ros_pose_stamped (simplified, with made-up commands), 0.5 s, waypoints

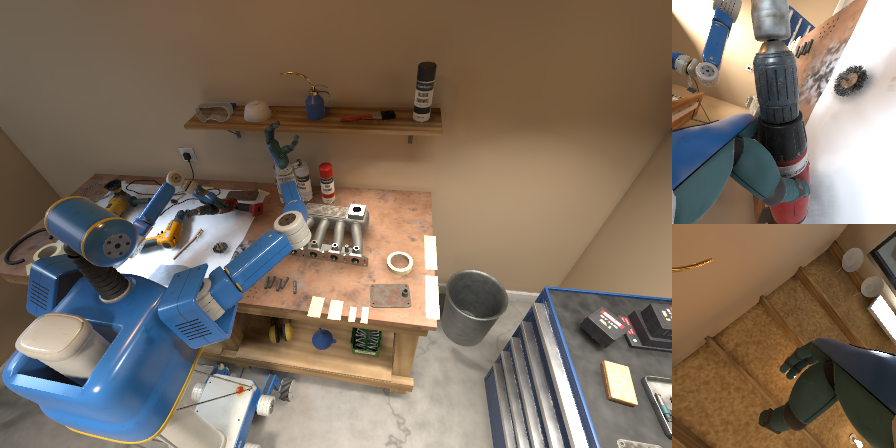R 659 -320 515, -6 -61 79, 1 79 61, 60, tips 15 9 124, 21 85 125, 4 84 125. L 693 101 89, 32 -15 -94, 18 98 -10, 54, tips 19 -13 124, 21 -80 125, 4 -83 126. Base. Camera -309 -722 1064, 69 18 -70, 19 -98 -7
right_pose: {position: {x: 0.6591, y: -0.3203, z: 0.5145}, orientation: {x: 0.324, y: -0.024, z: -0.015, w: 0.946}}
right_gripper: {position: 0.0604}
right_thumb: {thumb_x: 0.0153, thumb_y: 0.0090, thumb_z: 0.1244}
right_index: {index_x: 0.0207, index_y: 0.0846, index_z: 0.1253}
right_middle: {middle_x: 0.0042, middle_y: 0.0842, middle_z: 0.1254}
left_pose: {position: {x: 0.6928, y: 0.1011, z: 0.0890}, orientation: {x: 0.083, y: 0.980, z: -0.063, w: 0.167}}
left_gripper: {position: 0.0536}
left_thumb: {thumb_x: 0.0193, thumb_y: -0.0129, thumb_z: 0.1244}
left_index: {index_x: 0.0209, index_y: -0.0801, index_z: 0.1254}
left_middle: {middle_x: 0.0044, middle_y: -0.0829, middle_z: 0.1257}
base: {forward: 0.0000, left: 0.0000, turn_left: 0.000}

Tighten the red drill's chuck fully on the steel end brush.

right_pose: {position: {x: 0.6556, y: -0.4057, z: 0.5047}, orientation: {x: 0.460, y: -0.024, z: -0.125, w: 0.879}}
right_gripper: {position: 0.0600}
right_thumb: {thumb_x: 0.0153, thumb_y: 0.0091, thumb_z: 0.1244}
right_index: {index_x: 0.0206, index_y: 0.0848, index_z: 0.1253}
right_middle: {middle_x: 0.0042, middle_y: 0.0840, middle_z: 0.1254}
left_pose: {position: {x: 0.6826, y: 0.1023, z: 0.0599}, orientation: {x: 0.073, y: 0.979, z: -0.074, w: 0.173}}
left_gripper: {position: 0.0386}
left_thumb: {thumb_x: 0.0215, thumb_y: -0.0689, thumb_z: 0.1004}
left_index: {index_x: 0.0200, index_y: -0.0418, index_z: 0.1135}
left_middle: {middle_x: 0.0048, middle_y: -0.0608, middle_z: 0.1192}
base: {forward: 0.0000, left: 0.0001, turn_left: 0.000}
